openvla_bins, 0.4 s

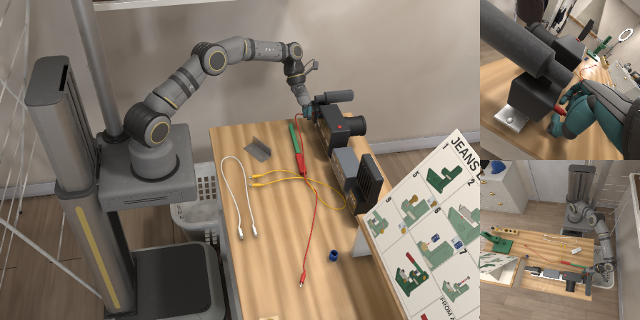R 229 -152 1540, 21 68 71, 12 70 -70, 12, tips 14 22 90, 14 57 92, 5 36 60. Base. Camera 1030, 0 -71 -70

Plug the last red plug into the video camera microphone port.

90 110 101 128 128 128 38 128 128 128 128 128 128 128 128 128 128 128 128
